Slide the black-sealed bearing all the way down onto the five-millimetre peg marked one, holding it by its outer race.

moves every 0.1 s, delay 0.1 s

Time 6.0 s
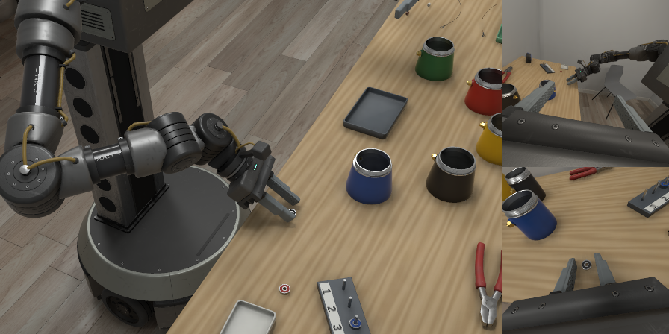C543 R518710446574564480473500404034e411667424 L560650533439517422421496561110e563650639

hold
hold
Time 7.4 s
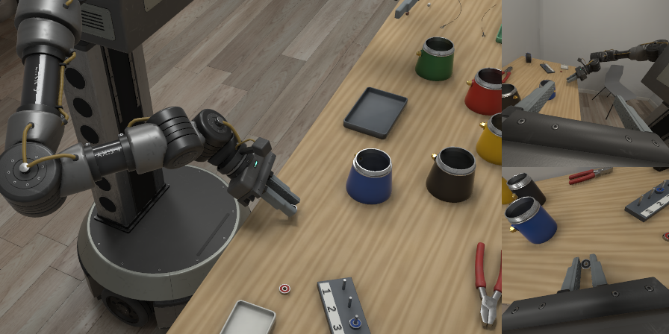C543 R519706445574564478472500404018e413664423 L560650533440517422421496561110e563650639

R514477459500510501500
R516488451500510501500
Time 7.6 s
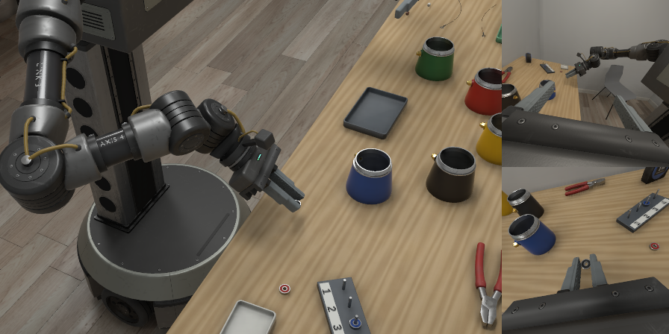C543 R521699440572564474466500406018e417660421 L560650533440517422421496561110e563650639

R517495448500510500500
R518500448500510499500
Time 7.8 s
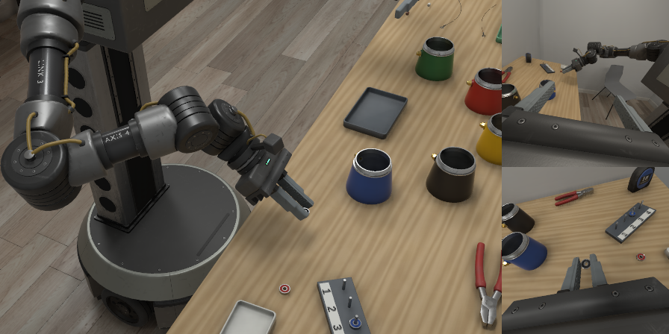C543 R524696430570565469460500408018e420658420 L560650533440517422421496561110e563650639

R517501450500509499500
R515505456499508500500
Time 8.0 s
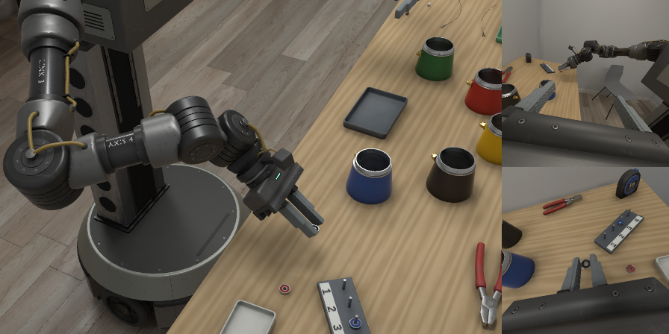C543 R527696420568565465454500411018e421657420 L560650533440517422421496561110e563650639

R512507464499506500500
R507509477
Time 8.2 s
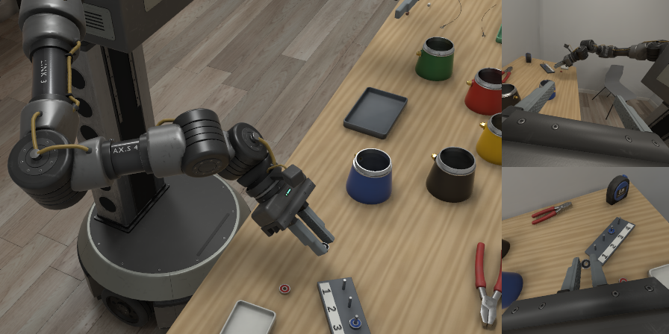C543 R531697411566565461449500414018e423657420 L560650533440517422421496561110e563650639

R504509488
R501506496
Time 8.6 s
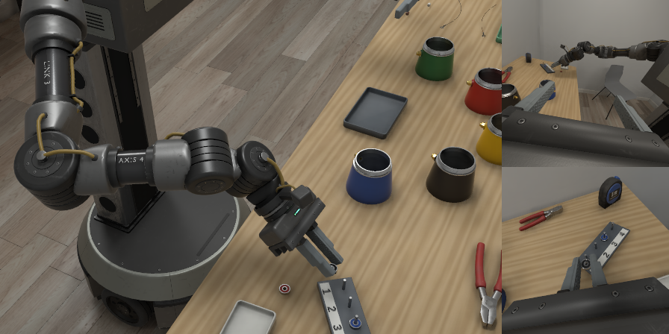C543 R533700404565564459447500415018e424659421 L560650533440517422421495561110e563650639

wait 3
R500500500
hold
hold
R501500500
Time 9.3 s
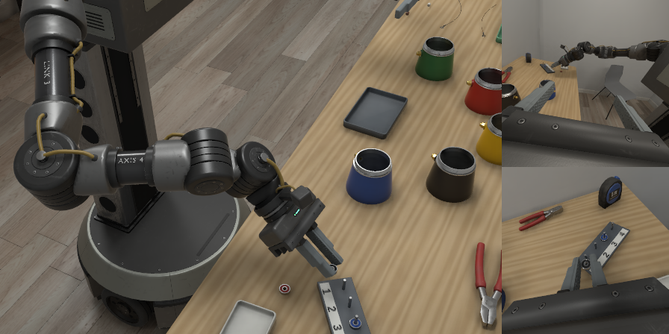C543 R533700404565564459447500415018e424659421 L560650533440517422421496561110e563649639

R503501499
R504501498
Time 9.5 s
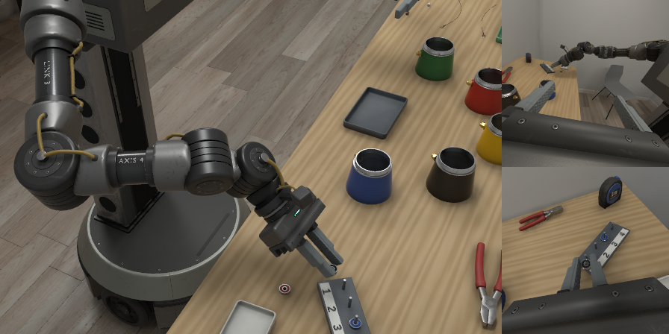C543 R533700404565564459447500415018e424659421 L560650533440517422421496561110e563649639

R504501497
R504500497
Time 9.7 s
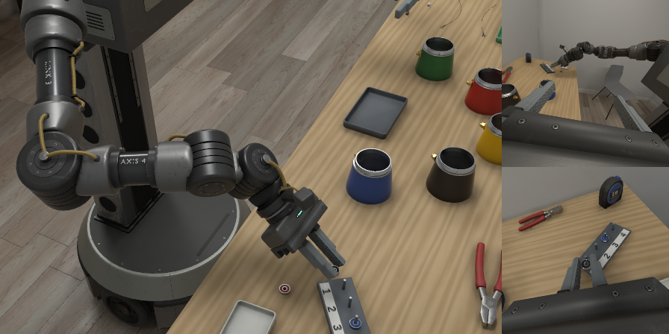C543 R534700404565564459447500415018e425659421 L560650533440517422421495561110e563650639

R504500497
R505500498
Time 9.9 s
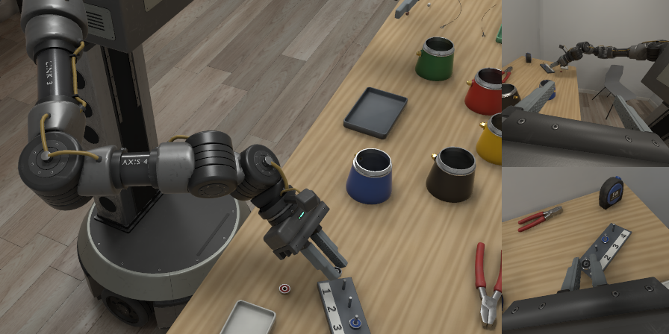C543 R535701403565564459447500415018e425659421 L560650533440517422421496561110e563650639

R505500498
R505500498
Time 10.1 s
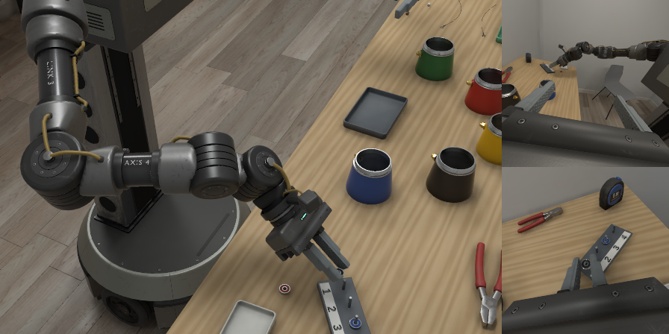C543 R536701402565564459447500415018e426659421 L560650533440517422421496561110e563650639

R504501497
R504501498
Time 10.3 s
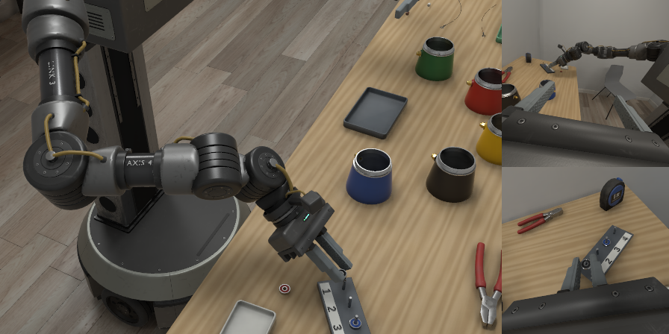C543 R537701402565564459447500415018e427659421 L560650533440517422421495561110e563650639

R504502498
R503502498
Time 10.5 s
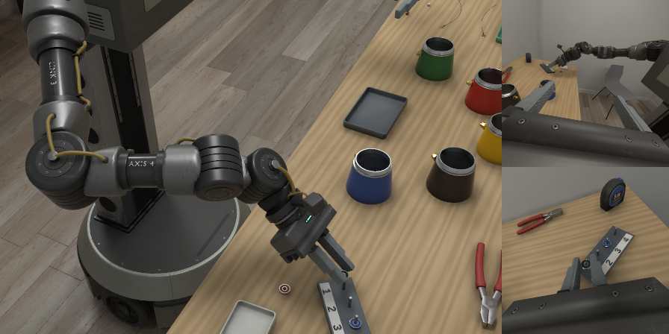C543 R537701401565564459447500415018e428659422 L560650533440517422421495561110e563650639

R501503499
R500503500
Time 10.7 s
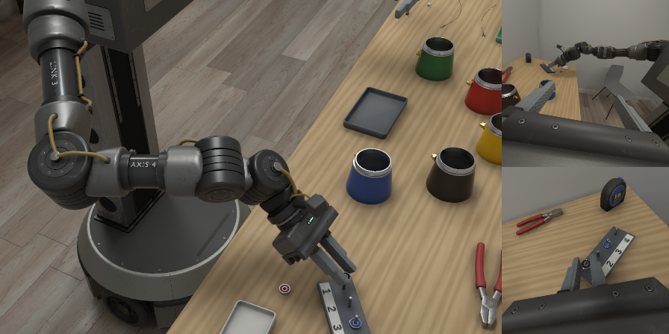C543 R538701401565564459447500415018e428660422 L560650533440517422421495561110e563650639

R500503500
R500503500
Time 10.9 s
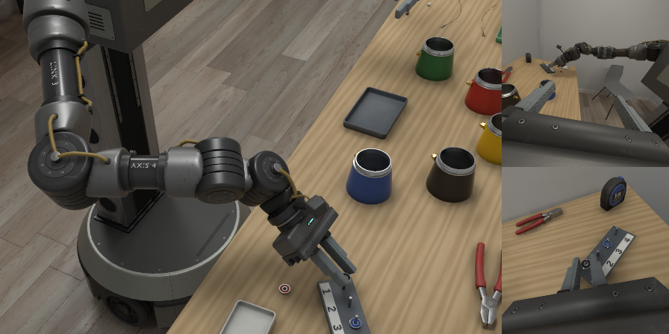C543 R538702401565564459447500415018e428660422 L560650533440517422421495561110e563650639

R500503500
R500503500
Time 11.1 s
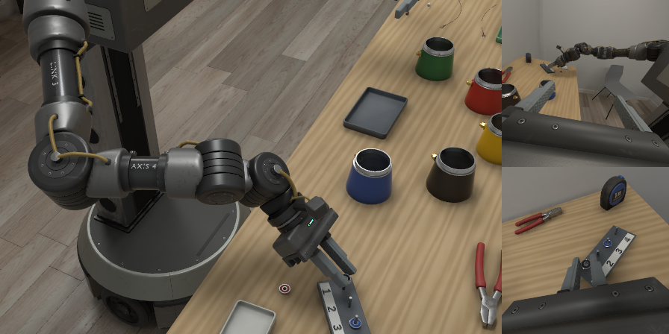C543 R538703401565564459447500415018e428660422 L560650533440517422421496561110e563649639

R500503500
R500504500
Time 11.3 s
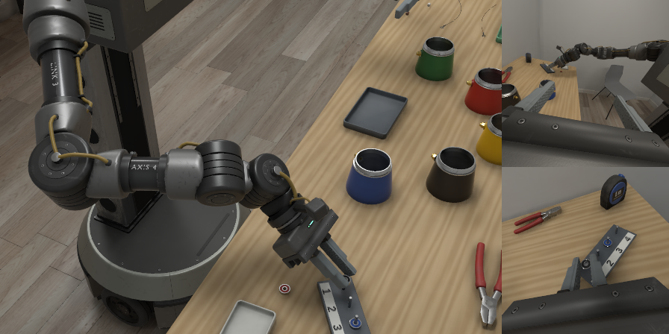C543 R538703401565564459447500415018e428660422 L560650533440517422421495561110e563650639

R500505500
R500505500
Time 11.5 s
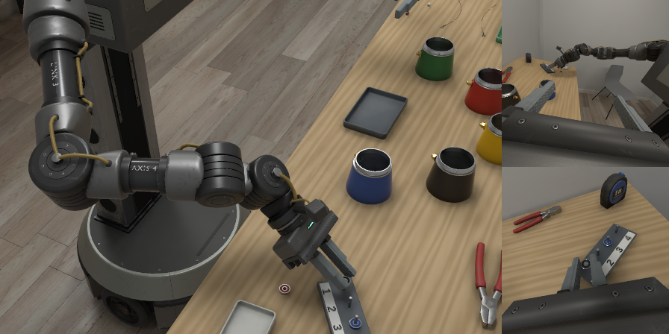C543 R538704401565564459447500415018e428661422 L560650533440517422421496561110e563650639

R500506500
R500506500
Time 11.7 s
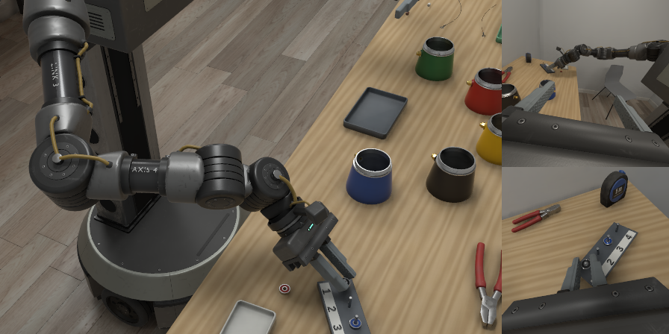C543 R538705401565564459447500415018e428661422 L560650533440517422421495561110e563650639

R500506501
R500506501
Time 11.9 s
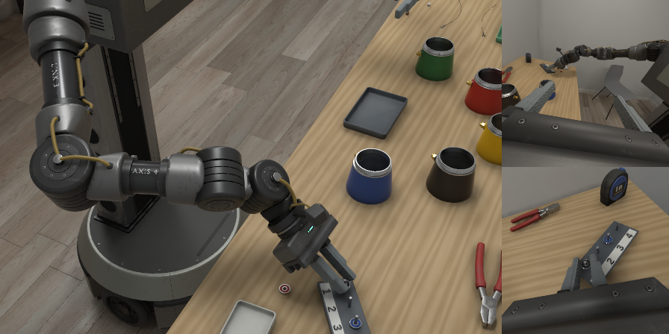C543 R538707401565564459447500415018e428662423 L560650533440517422421496561110e563650639

R500506500
R500505500
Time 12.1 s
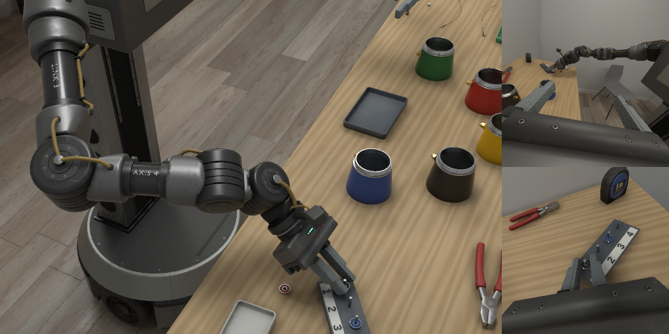C543 R538708401565564459447500415018e428662423 L560650533440517422421495561110e563650639

hold
hold
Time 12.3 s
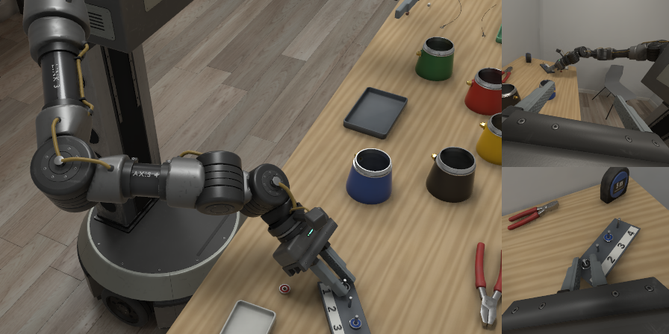C543 R538708401565564459447500415018e428663423 L560650533440517422421496561110e563649639

hold
R499501500500500500510
R499501500500500500507
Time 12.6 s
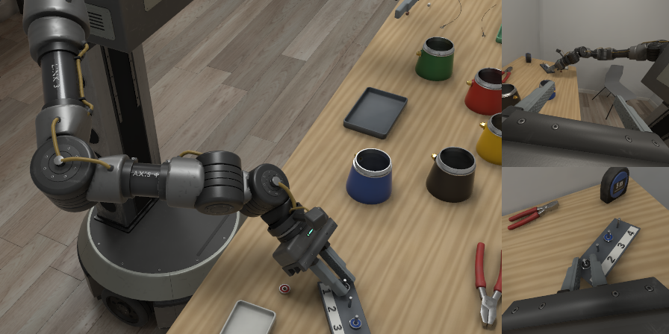C543 R538708401565564459447500415018e428663423 L560650533440517422421496561110e563649639

hold
hold
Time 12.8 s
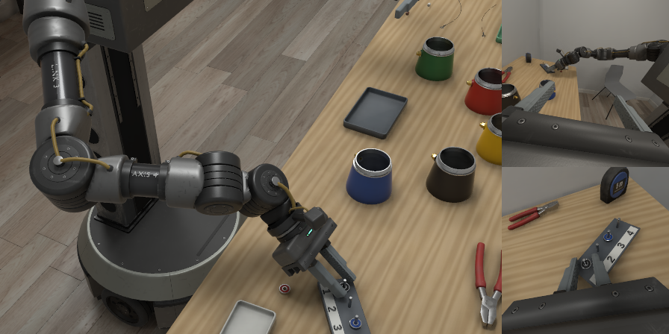C543 R538708401565564459447500415028e428663423 L560650533440517422421496561110e563650639

R500500500
R499492501
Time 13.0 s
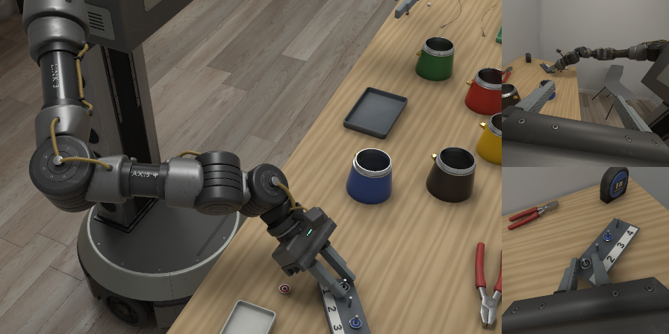C543 R538708401565564459447500415025e428663423 L560650533440517422421496561110e563650639

R496481503500500501525
R490465506
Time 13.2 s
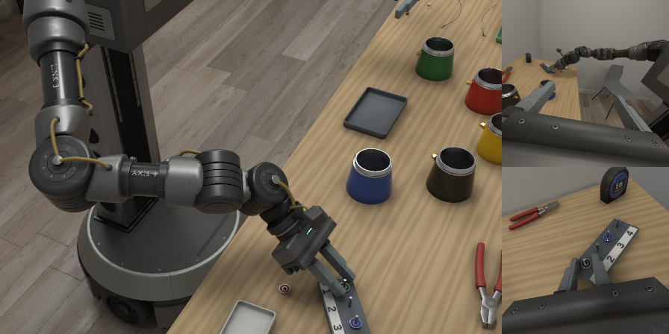C543 R538707401565564459447500415025e428662423 L560650533440517422421495561110e563650639

R483456510500500500540
R478457513500500500540
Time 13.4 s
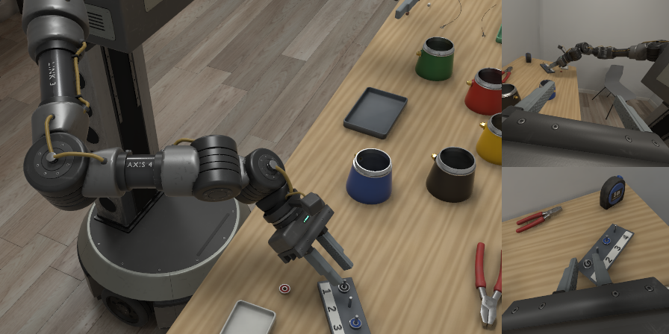C543 R535700403565564459447500415034e427660422 L560650533439517422421495561110e563650639

R477464514501500500538
R482474512
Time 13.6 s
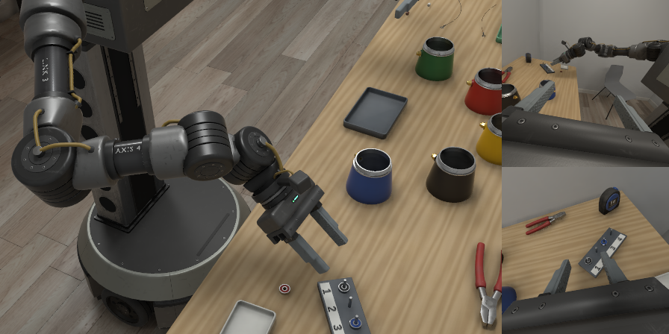C543 R531691406565564459447500415063e424656420 L560650533439517422421496561110e563649639

R487483508
R494492504
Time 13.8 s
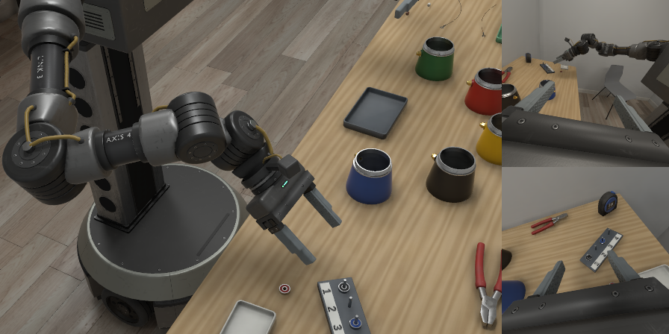C543 R527687408565564459447500415080e422653419 L560650533439517422421496561110e563649639

hold
hold
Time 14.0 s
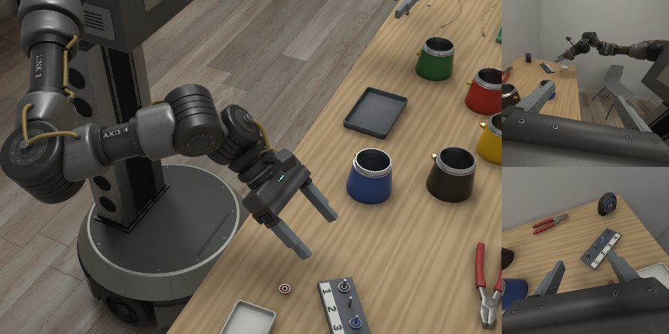C543 R526685408565564459447500415080e422652418 L560650533439517422421496561110e563650639

R500500500
hold
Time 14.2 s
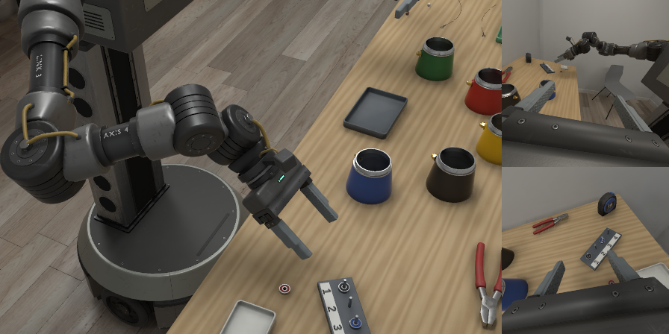C543 R526685408565564459447500415080e422652418 L560650533439517422421495561110e563650639

hold
hold
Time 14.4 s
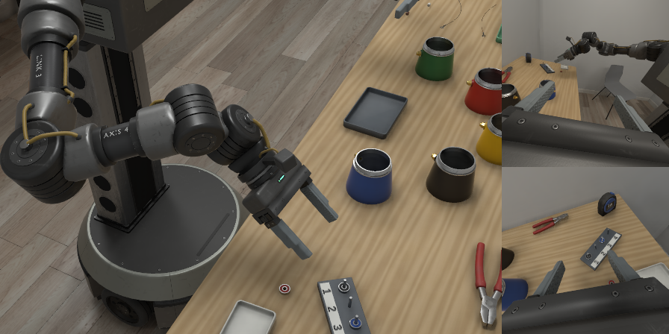C543 R526685408565564459447500415080e422652418 L560650533439517422421496561110e563649639

hold
hold
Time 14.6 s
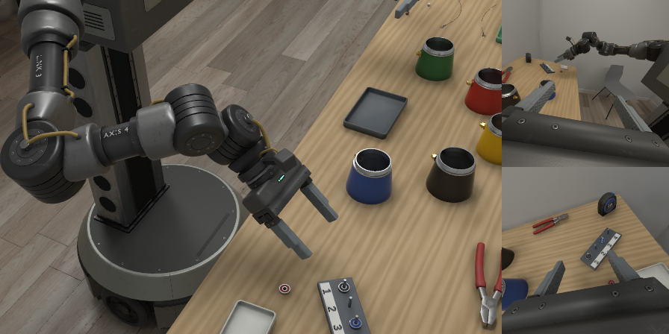C543 R526685408565564459447500415080e422652418 L560650533439517422421496561110e563649639

hold
hold
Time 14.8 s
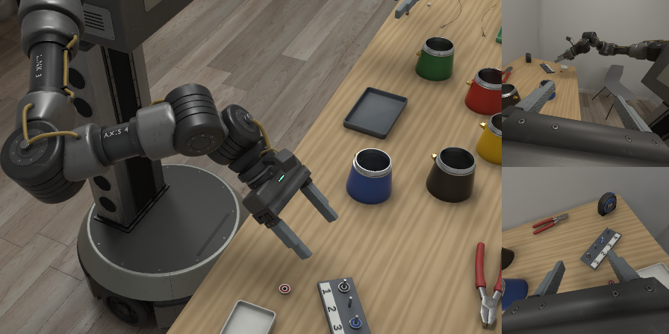C543 R526685408565564459447500415080e422652418 L560650533439517422421495561110e563649639

done
